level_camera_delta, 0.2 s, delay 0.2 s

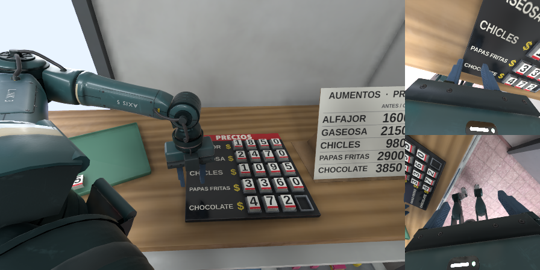R 335 235 113, 0 100 0, 76 0 -64, 110. L -27 427 322, 4 100 -8, 98 -2 19, 42. Base. Head 40 40. Camera 508, 0 64 77, 100 0 0

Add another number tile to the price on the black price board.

R500500500500500500500 L384500515496493500500 B500500500
